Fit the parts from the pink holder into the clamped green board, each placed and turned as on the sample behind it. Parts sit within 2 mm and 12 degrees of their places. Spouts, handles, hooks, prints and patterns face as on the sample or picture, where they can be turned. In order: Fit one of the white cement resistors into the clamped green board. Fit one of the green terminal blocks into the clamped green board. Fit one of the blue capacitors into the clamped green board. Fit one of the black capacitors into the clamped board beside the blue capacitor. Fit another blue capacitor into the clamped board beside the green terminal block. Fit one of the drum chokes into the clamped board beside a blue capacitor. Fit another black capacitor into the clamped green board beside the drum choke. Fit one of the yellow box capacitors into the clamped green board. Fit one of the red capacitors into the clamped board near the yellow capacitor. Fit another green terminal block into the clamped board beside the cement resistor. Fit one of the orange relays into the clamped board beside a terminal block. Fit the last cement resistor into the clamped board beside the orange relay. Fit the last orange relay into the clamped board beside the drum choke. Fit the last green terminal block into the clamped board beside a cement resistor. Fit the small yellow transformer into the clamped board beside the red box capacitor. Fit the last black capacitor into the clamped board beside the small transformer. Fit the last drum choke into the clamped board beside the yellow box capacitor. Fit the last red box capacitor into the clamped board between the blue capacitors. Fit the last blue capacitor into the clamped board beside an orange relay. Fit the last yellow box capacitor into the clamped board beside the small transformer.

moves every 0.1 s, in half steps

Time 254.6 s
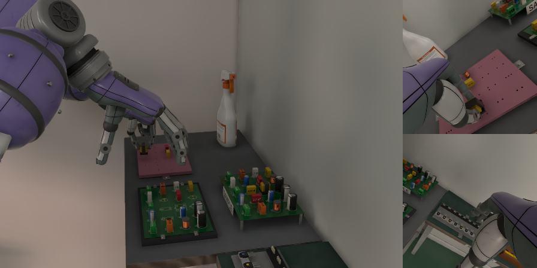C521 R476565394500600500599500517096t515488623i521606624m504606625r487607622e431556328 L453620536501600500402501481008t515470624i516439625m506456569r490460561e359576562

L507454486
L513464470m500500497r500499497
L524476444
Re500502500 L537484421m500500497r500499498e584474502
L544492409e600466496
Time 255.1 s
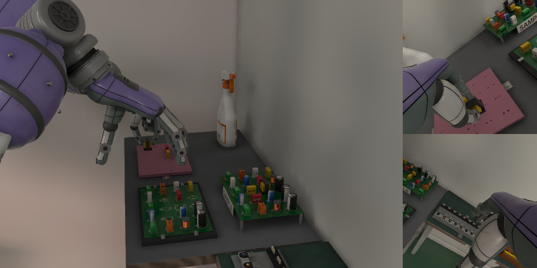C521 R476565394500600500599500517096t515488623i521606624m504606625r487607622e431556329 L459613523501600500402501481008t515470624i515439625m506456565r490458557e371573563

L546496401m500499498r500499499e611464487
L545500400e616470476
L546500398e615468467
L546500398
L545500400
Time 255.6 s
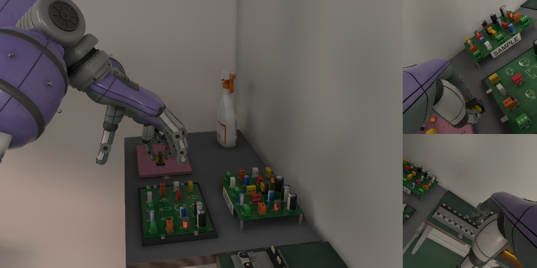C521 R476565394500600500599500517096t515488623i521606624m504606625r487607622e431556329 L471613496500600500402500481008t515470624i515439625m506455563r490458556e401564556

L546500401
L548500399e600482428
L546504401e592484423
L542508407e578488425
L533516428
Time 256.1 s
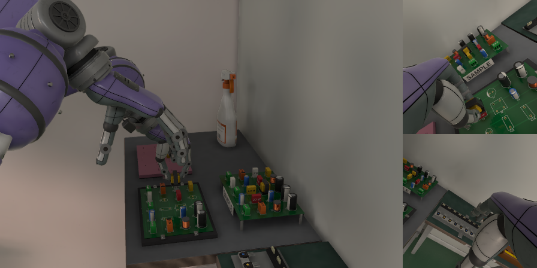C521 R476565394500600500599500517096t515488623i521606624m504606625r487607622e431556329 L483614471500600500402500481008t515470624i515439625m506455563r490458556e427560538

L522522450
L511532474
L504538491
L500536500
L499528502
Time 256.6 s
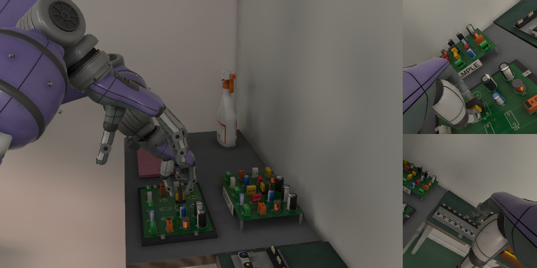C521 R476565394500600500599500517096t515488623i521606624m504606625r487607622e431556329 L485623466501600500402501481008t515470624i515439625m506455563r490458556e433564532

L500516500
hold
hold
hold
L500502500500498500500
L500506500
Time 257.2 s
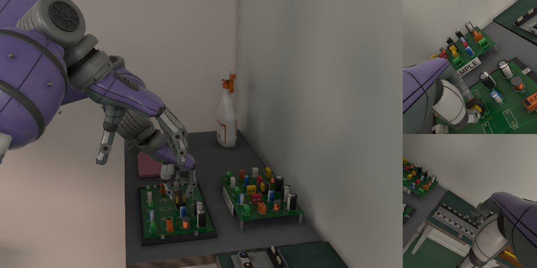C521 R476565394500600500599500517096t515488623i521606624m504606625r487607622e431556329 L485624466501600500402501480008t515470624i515439625m506455563r490458556e433566532

L500510500
L500510500
L500510500e500498500
L500512500
hold
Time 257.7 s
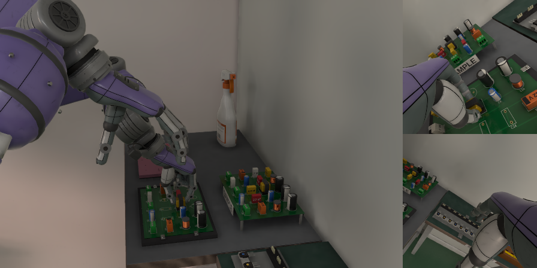C521 R476565394500600500599500517096t515488623i521606624m504606625r487607622e431556329 L486627466501600500402501480008t515470624i515439625m506455563r490458556e433566531

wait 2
Lt501492498i501508498
L500500500t499500500i500501500
Lt500501500i500499500
Lt500502500i500499500
Lt500502500i500498500
Lt500502500i500498500
Lt500504500i500494500m500500502r500501503
Lm500503504r500501505
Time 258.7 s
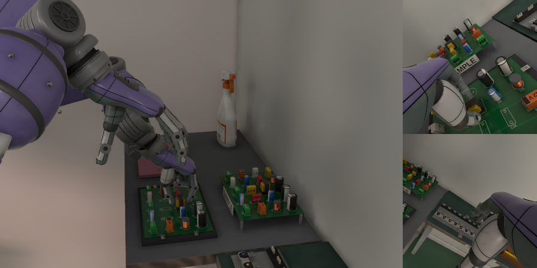C521 R476565394500600500599500517096t515488623i521606624m504606625r487607622e431556329 L485627466501600500402501480016t515475624i515432626m506455564r490458558e433567531

Lm500501507r500501505
L500498500m500500506r500501506
L500486500m500499506
L500474500t500498500i500503500m500500504r500501504
L499466504500498500500t500495500i500505499r500500501
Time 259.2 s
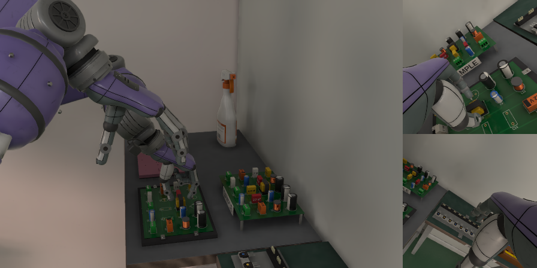C521 R476565394500600500599500517096t515488623i521606624m504606625r487607622e431556329 L485623466501600500402501480016t515475624i515431626m506457573r490460566e433565531

L500462514500494500500t500499500i499502500r500500501
L496466538500486500500t500496499i500505499
L493474563500478500500t500501500i500499500e470486533
L493482588500470500500i500499500e460490543
L492488599500466500500e454492546
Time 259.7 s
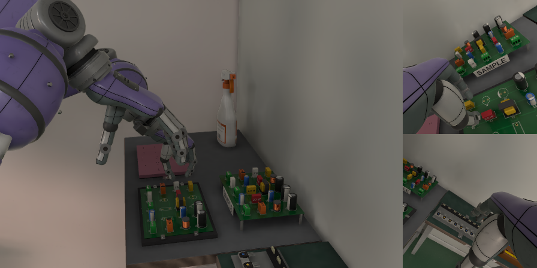C521 R476565394500600500599500517096t515488623i521606624m504606625r487607622e431556329 L484616481501600500408501462013t515473624i515433625m506457574r490460566e427562538

L491494605502464501500
L491496605500464500500
L489502607500462500500
L491500608502462501500e455504537
L489500607502462501500e455502530
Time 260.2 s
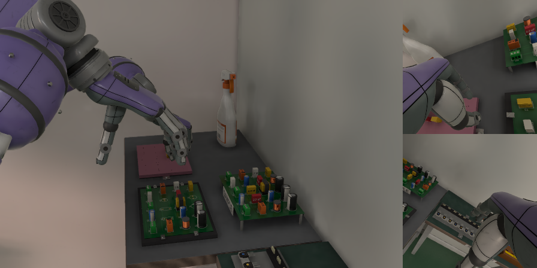C521 R476565394500600500599500517096t515488623i521606624m504606625r487607622e431556329 L482616507501600500423500436014t515474624i515433625m506457574r490460566e414563549

L491500605502462501500e456506528
L491500605500462500500e457510527
L491500605500464500500e462508523
L491502608503464499500e466508518
L491504605503464499500e471508514
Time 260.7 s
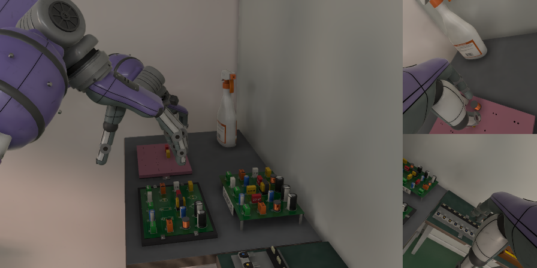C521 R476565394500600500599500517096t515488623i521606624m504606625r487607622e431556328 L479616538500600501452501412014t515474624i515433625m506457574r490460566e403565555

L491508594500466500500e478508511
L494512576500472500500
L496512551503482499500
L497510525503492499500
L499506509
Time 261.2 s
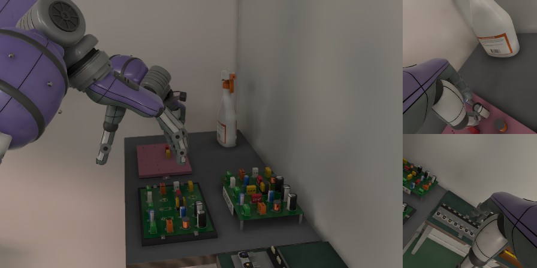C521 R476565394500600500599500517096t515488623i521606624m504606625r487607622e431556329 L477618552500600501468501405014t515474624i515433625m506457574r490460566e399567557

hold
L500500500500500500500
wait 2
L501508498
L501516498
L501522498
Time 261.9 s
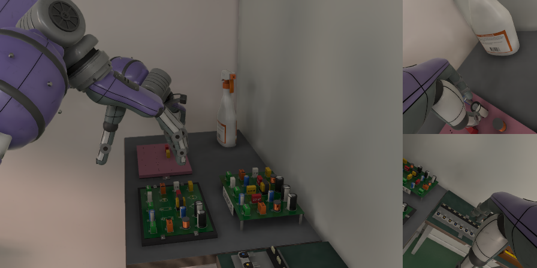C521 R476565394500600500599500517096t515488623i521606624m504606625r487607622e431556329 L477621552500600501468501405014t515474624i515433625m506457574r490460566e399568557

L500520500
L500518500
L500514500t500498500i500502500
L500510500t500496500i500504500
Li500504500
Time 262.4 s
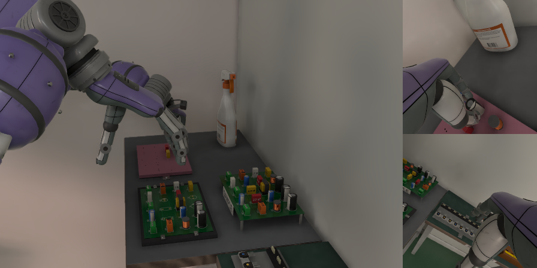C521 R476565394500600500599500517096t515488623i521606624m504606625r487607622e431556329 L477624552500600501468501405010t515471624i515435625m506457574r490460566e400569557

Lt500496500i500505500
L500500500t500497500i500505500
Li500503499
Lt501489497i502511496m500500498r500500498
L500498500t502481494i503518493m500500497r500500497
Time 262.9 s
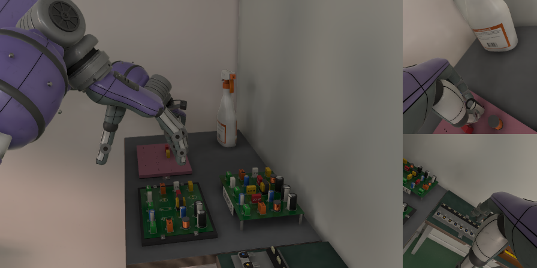C521 R476565394500600500599500517096t515488623i521606624m504606625r487607622e431556329 L477624552500600501468501405007t515470624i516438625m506457573r490460565e400570557

L500488500t502478492i503520492m500500497
L500474500t502478492i503521492m500500497r500500497
L500458500i504521492m500500497r500500497
L499452497500502500500m500500497e497480501
L501456491500510500500m500500497r500500497e496480499
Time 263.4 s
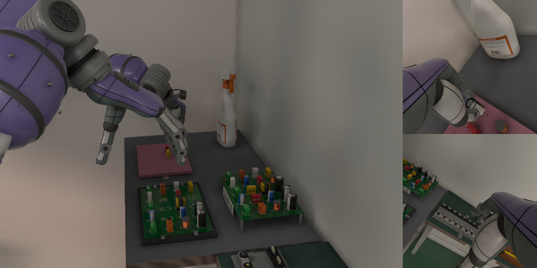C521 R476565394500600500599500517096t515488623i521606624m504606625r487607622e431556329 L477616552500600501467501406006t515468624i517438625m507456568r490460561e399567557

L504464481500520500500
L508476464500536500500t503479493m500500497r500499497
L510484451500554500500
L511492442500564500500m500500497r500499498
L512496437500568500500
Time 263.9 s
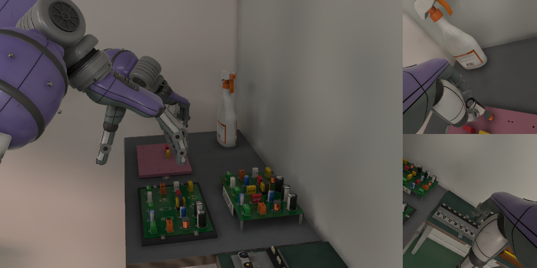C521 R476565394500600500599500517096t515488623i521606624m504606625r487607622e431556328 L480611540501600501431501428006t514468624i517438625m507456564r490458557e396566558

L513500439500566500500e486500503
L513500439498568499500t505479493m500499499r500499499e488500504
L513500436497568501500e494500501
L511500435499568502500e499502502
L513500436500568500500e506504499
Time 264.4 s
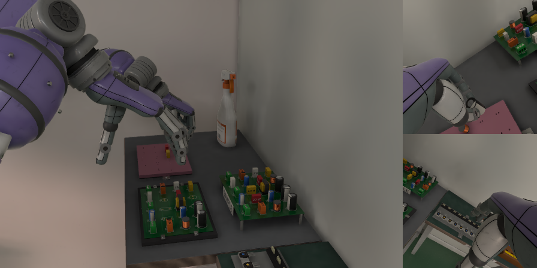C521 R476564394500600500599500517096t515488623i521606624m504606625r487607622e431556329 L483611524501600501402501481006t516468624i517438625m507455563r490457556e394566559

L512502437498568499500e511504498
L512500437498568499500e518502495
L513500439500568500500e525498493
L513500439500568500500e532500488
L512500437500568500500e541500482
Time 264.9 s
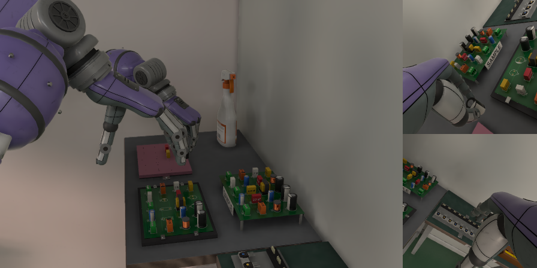C521 R476565394500600500599500517096t515488623i521606624m504606625r487607622e431556329 L486611507501600500409501542006t516468624i517438625m507455563r490457556e400566557

L512500437500568500500
L513500436498568499500
L513502439499568502500
L513500439500570500500
L512500437500568500500
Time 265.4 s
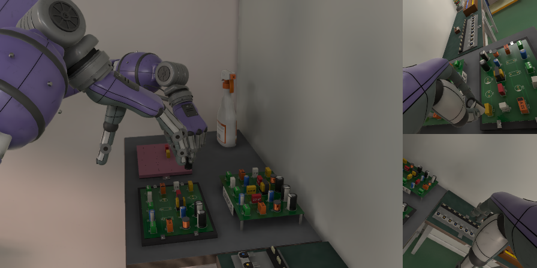C521 R476565394500600500599500517096t515488623i521606624m504606625r487607622e431556328 L490611491500600499451501587006t516468624i517438625m507455563r490457556e414569550

L511500435500570500500e568508447
L513502436500568500500e569504438
L514502437500568500500e572506428
L513506439500566500500e565508423
L511510442498562499500e563508419
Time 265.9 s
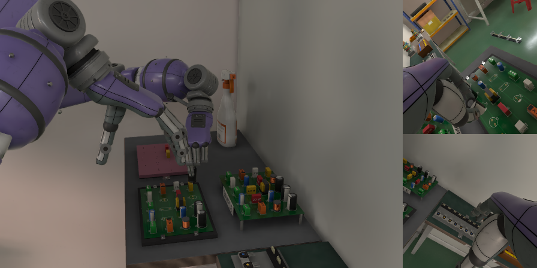C521 R476565394500600500599500517096t515488623i521606624m504606625r487607622e431556329 L493611474499600499510501600006t516468624i517438625m507455563r490457556e433571532

L509516455500550500500t505479492i502521492r500499500
L506524467501536498500
L502532482501520498500
L502536494
L500536500t501479492
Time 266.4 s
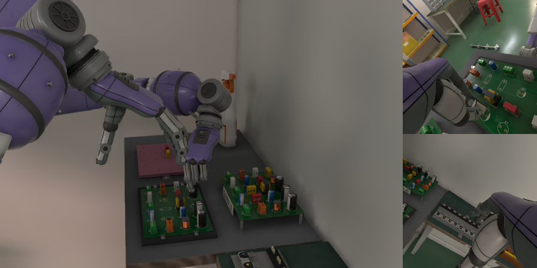C521 R476565394500600500599500517096t515488623i521606624m504606625r487607622e431556329 L494619468500600499532501595006t519468624i516438625m507455563r490457556e440575521

L502528501
L500516500
L500504500
Lt500480493
hold
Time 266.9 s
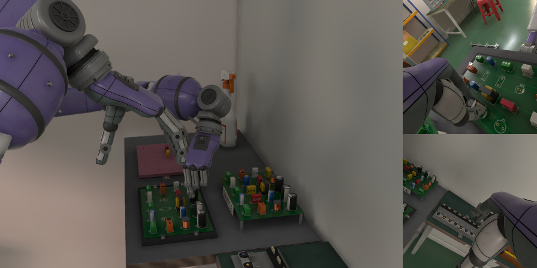C521 R476565394500600500599500517096t515488623i521606624m504606625r487607622e431556329 L494622468500600499531501595006t518468624i516438625m507455563r490457556e440577521

L500500500500502500500
L503500499500504500500
L507498497500506500500
hold
L503500499500502500500
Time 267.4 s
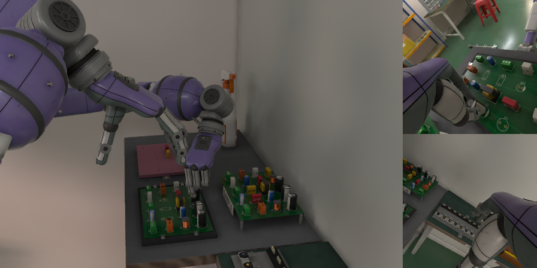C521 R476565394500600500599500517096t515488623i521606624m504606625r487607622e431556329 L495622468500600499534501594006t518468624i516438625m507455563r490457556e441577519

hold
hold
L500504500500504500500t500480492
L500506500500508500500
L500510500
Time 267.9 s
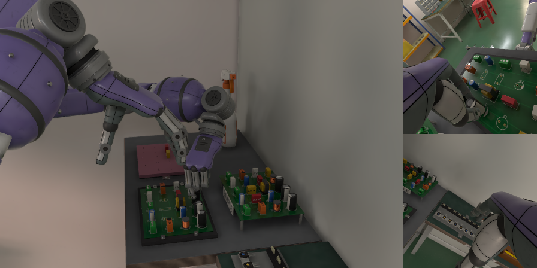C521 R476565394500600500599500517096t515488623i521606624m504606625r487607622e431556329 L495623468500600499538501593006t517468624i516438625m507455563r490457556e441577518

L500510500
L500512500
L500514500
hold
hold
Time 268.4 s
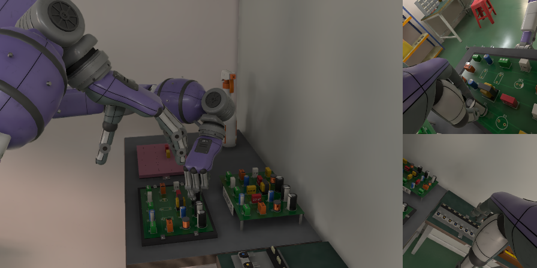C521 R476565394500600500599500517096t515488623i521606624m504606625r487607622e431556329 L495623468500600499538501592006t516468623i516438625m507455563r490457556e442578518

hold
L501514503t502473489i505528487
L501518503t502472488i505530486
L501520503t502471488
L501520503
hold
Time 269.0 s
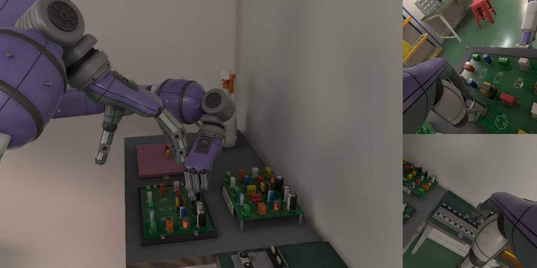C521 R476564394500600500599500517096t515488623i521606624m504606625r487607622e431556329 L495624468500600498538501592006t515468623i515439625m507455563r490457556e441578518

hold
L499518502
hold
hold
L501522503t504466484i507533483
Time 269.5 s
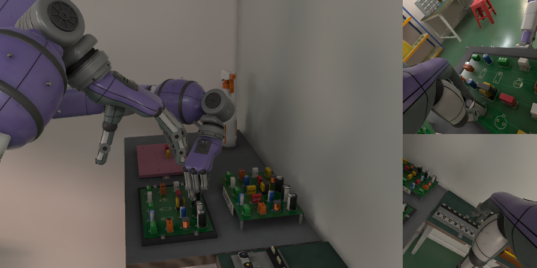C521 R476564394500600500599500517096t515488623i521606624m504606625r487607622e431556329 L495624468500600498538501592006t515468623i515439625m507455563r490457556e441578518

L501528503t505463481i508537479
L501532503t505462481i508538479
L501534503e499508502
L499536502
L498536503
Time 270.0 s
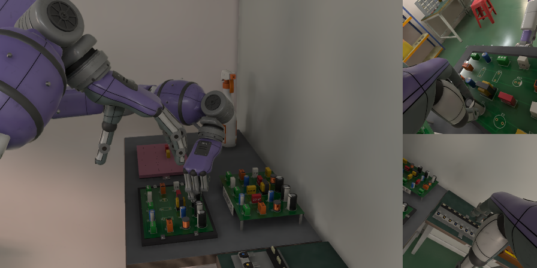C521 R476564394500600500599500517096t515488623i521606624m504606625r487607622e431556329 L495625468500600498538502592005t515467623i516439625m507455563r490457556e441578519

L501538503
L501536503
hold
hold
L501536503503496502500
L501536503503490502500
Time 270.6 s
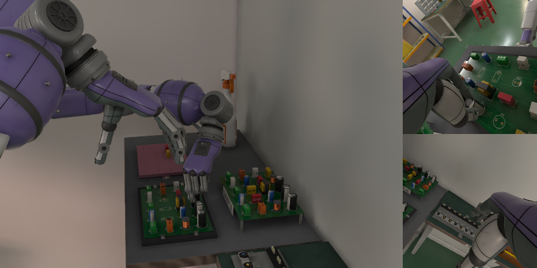C521 R476564394500600500599500517096t515488623i521606624m504606625r487607622e431556329 L495625468501600498537501593005t515467623i516439625m507455563r490457556e441578519

L501536503502488501500
L501534503501488503500t504470487i506530486
L502516501t502489497i502511497
L500498500t501500500i500499500
L501494498t501501500i500499500
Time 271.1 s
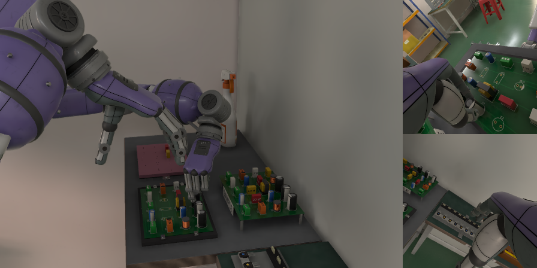C521 R476565394500600500599500517096t515488623i521606624m504606625r487607622e431556329 L495625468500600499530501595007t514469624i516438625m507455563r490457556e440578521

Lt501501500i500499500
Lt501502500i500499500
Lt501505500i500495500m500500502r500501502
Lt500506500i499494500m500501506r500502505
Lt500504500i499496500r500501505
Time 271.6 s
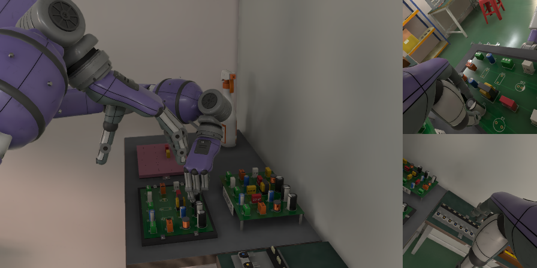C521 R476564394500600500599500517096t515488623i521606624m504606625r487607622e431556329 L495624468500600499530501595015t515474624i515432625m507456565r490458558e440578521

Lm500500506r500501505
Lm500500506r500501505
L500498500t500498501i500502500m499500506r500502505
L500488500t500497500i500504499m499500503r500501503
L499478502t501485497i502515496m500500499r500500499
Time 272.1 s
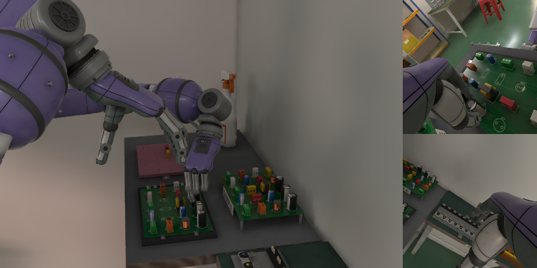C521 R476565394500600500599500517096t515488623i521606624m504606625r487607622e431556329 L495623468499600499530501595015t515474624i515432625m506457574r490460566e440578521

L496472512500494500500t500499500i500501500m500500501r500500501
L495472528500488500500t501490497i501509498m500500499r500500499e482480529
L490478554500480500500t499506502i499494502m500500501r500500501e466482552
L485484575500470500500t500497500i500503500r500500499e451490571
L481492594500464500500t499506502i499494502r500500501e440498580
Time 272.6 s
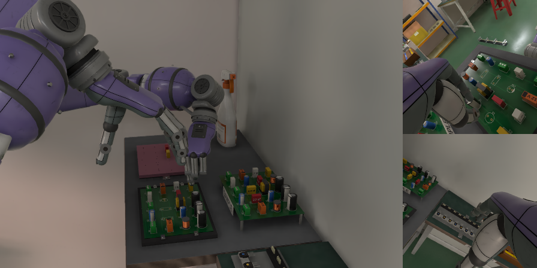C521 R476565394500600500599500517096t515488623i521606624m504606625r487607622e431556329 L492617478500600499516501599006t515469624i516437625m506457574r490460565e434574531

L481496601500460500500e435498577
L480500603499460502500e430500570
L480500600499460502500e428500562
L478500602500460500500e427500557
L480500600500460500500e431500547
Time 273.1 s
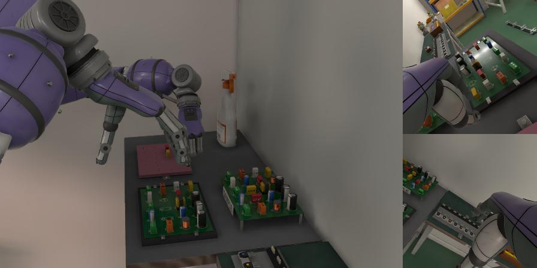C521 R476564394500600500599500517096t515488623i521606624m504606625r487607622e431556329 L487617505500600498480502598011t515472624i515434626m506457574r490460566e415574549

L480500600500460500500e433502541
L481500601500460500500e432500536
L480504600500460500500e432502531
L481504598500460500500e439502526
L481510587500464500500e448504520
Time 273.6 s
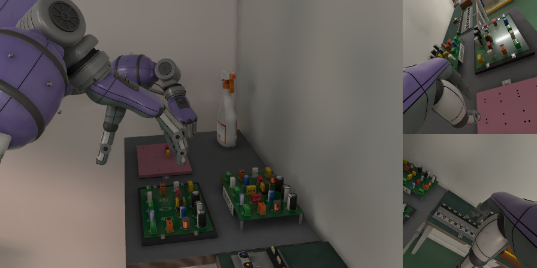C521 R476565394500600500599500517096t515488623i521606624m504606625r487607622e431556328 L482617531501600498446502584011t515472624i515434626m506457574r490460566e398574558

L487512571500472500500e459504513
L491512545500482500500
L496510524
L499506509500498500500
hold
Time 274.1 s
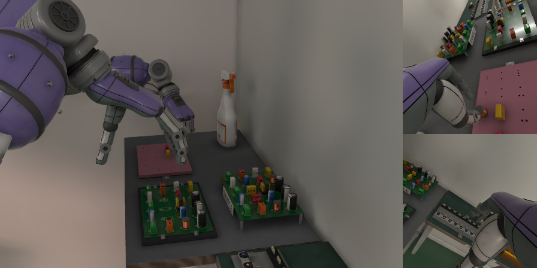C521 R476564394500600500599500517096t515488623i521606624m504606625r487607622e431556329 L480620542501600498434502575011t515472624i515434626m506457574r490460566e392575560

hold
hold
L499510497503500499500
L499522497
L500528500
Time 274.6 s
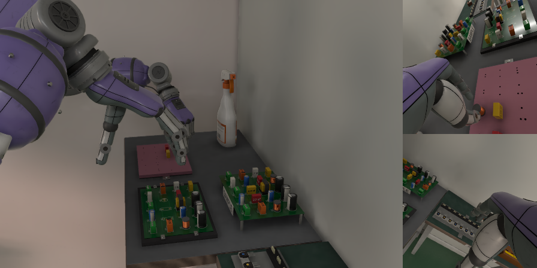C521 R476565394500600500599500517096t515488623i521606624m504606625r487607622e431556329 L479623542502600499434502575011t515472624i515434626m506457574r490460566e392576560

L502528501
L500522500
L500514500t500496500i500503500
L500508500t500494500i500505500
L500506500t500494500i500506500
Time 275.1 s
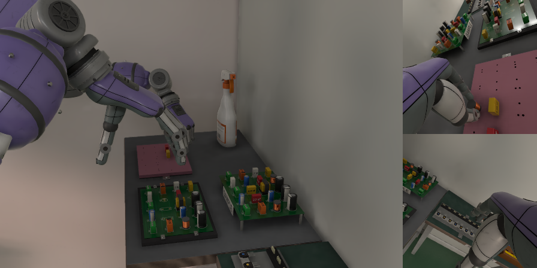C521 R476565394500600500599500517096t515488623i521606624m504606625r487607622e431556329 L480627542502600499434502575006t515468625i515438626m506457574r490460566e392577560

Lt500495500i500506500
Lt500498499i500502499
Lt501492497i501508497m500500499r500500499
Lt502486495i503514495m500500497r500500497
L500498500t502482494i503517494
L500488500m500500497r500500497
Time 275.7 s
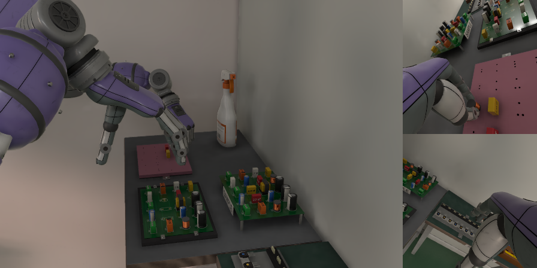C521 R476565394500600500599500517096t515488623i521606624m504606625r487607622e431556329 L479627542502600499434502575003t515466624i516440625m506456571r490460563e392577560

L500474500m500500497r500500497
L500458500m500500497r500500497
L499452497m500500497r500500497
L503454485
L507462468m500500497r500499497
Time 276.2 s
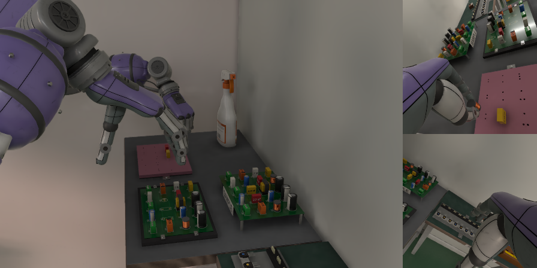C521 R476565394500600500599500517096t515488623i521606624m504606625r487607622e431556329 L480616540502600499434502575003t515466624i516440625m507456567r490460559e392575560

L512474440e511484495
L516486416m500500497r500499498
L519492399
L521498393m500499498r500499499
L521498393e540488484
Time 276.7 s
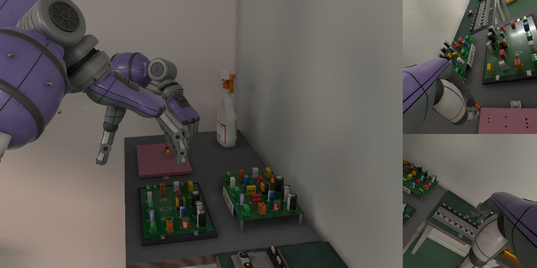C521 R476565394500600500599500517096t515488623i521606624m504606625r487607622e431555328 L485613516501600499434501575003t515466624i516440625m507456563r490458556e399573558

L521500393
L522500391
L522500391
L519504394e554488467
L518510403
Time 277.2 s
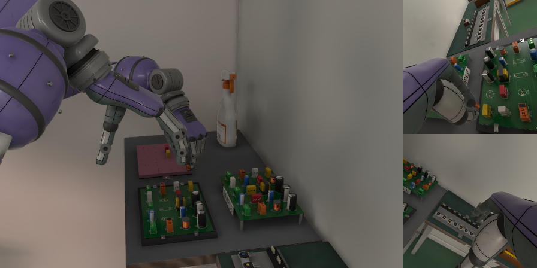C521 R476565394500600500599500517096t515488623i521606624m504606625r487607622e431556329 L490614488501600499434501575003t515466624i516440625m507455563r490458556e413570551

L513516424
L510524446
L507532473
L502540489
L499536497
